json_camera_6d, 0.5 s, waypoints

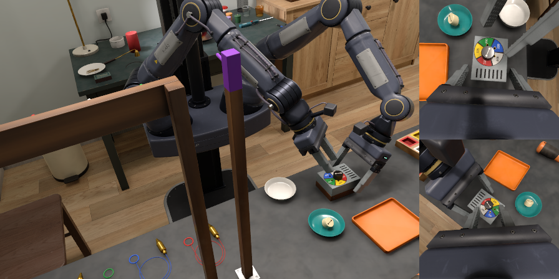R 322 60 898, 61 76 23, -46 57 -68, 43. L 380 103 940, -43 82 38, -35 -54 77, 94. Camera 724, -11 -79 -60
{"right": {"position": [0.322, 0.060, 0.898], "rotation": [0.648, -0.309, -0.696, -0.457, 0.573, -0.680], "gripper": 0.043}, "left": {"position": [0.380, 0.103, 0.940], "rotation": [-0.836, -0.194, -0.513, -0.346, -0.540, 0.768], "gripper": 0.094}}

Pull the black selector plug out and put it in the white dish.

{"right": {"position": [0.322, 0.060, 0.898], "rotation": [0.648, -0.309, -0.696, -0.457, 0.573, -0.680], "gripper": 0.043}, "left": {"position": [0.380, 0.103, 0.941], "rotation": [-0.835, -0.196, -0.515, -0.348, -0.538, 0.768], "gripper": 0.054}}
